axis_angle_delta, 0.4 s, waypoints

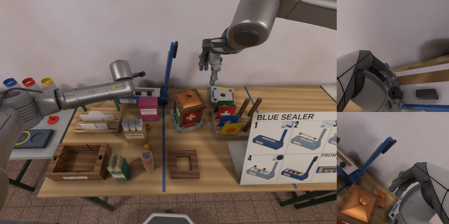R 583 -114 323, 0 1 -100, 98 19 0, 64, tips 12 11 134, 26 91 135, 7 91 136, -11 43 71. L 735 249 82, 0 1 -100, -87 -49 0, 19, tips 16 -33 134, 25 -69 135, 6 -69 134, -11 -43 68. Base. Head 2 50. Camera 133 4 654, 63 3 -77, 4 -100 0

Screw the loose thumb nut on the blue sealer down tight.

right position: 0.0 0.0 0.0; rotation: -0.96 -0.02 -0.29 0.1; gripper: 6.4; thumb: 0.0 -0.1 0.0; index: 0.0 0.0 0.0; middle: 0.0 0.0 0.0; ring: 0.0 0.0 -0.1
left position: -0.1 0.1 0.0; rotation: -0.01 0.01 -1.00 50.7; gripper: 0.4; thumb: 0.1 -2.0 -0.6; index: -0.2 1.0 -0.3; middle: 0.0 0.9 -0.3; ring: 0.0 -0.1 -0.5
base: 0.0 0.0 0.0
